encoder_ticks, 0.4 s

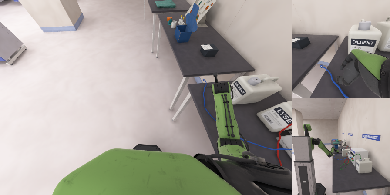R joints 15 32 92 -71 95, 595 -440 68, 57 12 -81, 17 -99 -3, 13, tips 15 27 124, 15 67 126, 7 43 74, -10 40 66. Torso joints 686. Base. Head 4 58. Camera 119 5 627, 53 4 -85, 7 -100 0
2224,2415,3094,1242,3125,13,15,27,124,15,67,126,7,43,74,-10,40,66,686,0,0,2048,2094,2707

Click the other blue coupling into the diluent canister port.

2230,2420,3056,1259,3158,13,15,27,124,15,67,126,7,44,73,-10,40,65,686,0,0,2048,2094,2707
